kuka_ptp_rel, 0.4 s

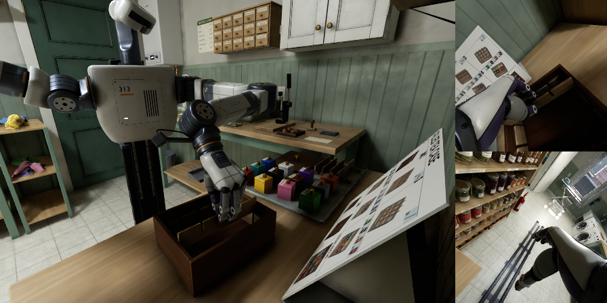R joints 146 64 -117 115 -96 115 -79, 444 -392 355, 0 0 -100, 42 -91 0, 96, tips 15 -12 123, 21 106 124, 4 106 125, -13 107 122, -28 104 102. L joints 86 25 -93 95 48 -78 83, 624 59 97, 3 0 -100, -99 -12 -3, 1, tips 15 -38 124, 24 -54 125, 6 -54 125, -10 -42 57, -22 -42 52. Torso joints 657. Base. Camera 970 -127 376, -82 48 -32, 51 86 -1

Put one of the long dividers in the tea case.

L: PTP_REL {A1 -0.92, A2 -0.01, A3 -0.22, A4 0.14, A5 -1.31, A6 0.19, A7 1.50}
L: GRIP(0.0)
